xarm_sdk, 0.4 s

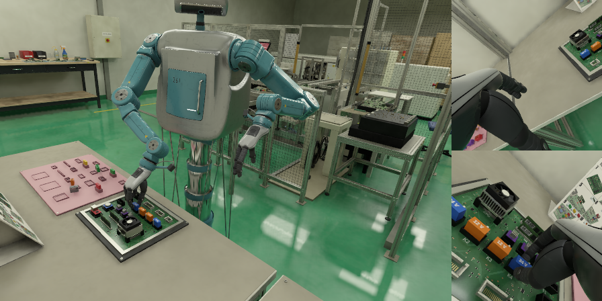R 427 28 30, 5 0 -100, 98 -17 5, 2, tips 15 36 124, 16 61 125, 6 45 62. L 256 376 229, 0 0 -100, -100 0 0, 96, tips 15 12 123, 21 -106 124, 4 -106 125. Base. Camera 1015 738 622, -80 -47 -38, -52 85 6
right.set_servo_cartesian([426.9, 27.7, 30.0, 176.9, -0.3, 80.2])
right.set_gripper_position(18)
right.move_thumb(15.4, 35.9, 123.8)
right.move_index(15.8, 61.0, 125.3)
right.move_middle(6.4, 44.8, 62.5)
left.set_servo_cartesian([256.4, 376.4, 229.3, 180.0, -0.1, -90.0])
left.set_gripper_position(850)
left.move_thumb(15.1, 12.0, 123.1)
left.move_index(21.2, -105.6, 124.2)
left.move_middle(4.1, -106.2, 125.3)
base.move(0.0, 0.0, 0.0)

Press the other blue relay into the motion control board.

right.set_servo_cartesian([426.1, -18.2, 60.9, 176.9, -0.1, 79.6])
right.set_gripper_position(67)
right.move_thumb(15.2, 31.1, 123.8)
right.move_index(14.8, 63.8, 125.4)
right.move_middle(6.4, 44.8, 64.4)
left.set_servo_cartesian([256.5, 376.4, 229.4, 180.0, -0.1, -90.1])
base.move(-0.2, 0.0, 0.0)
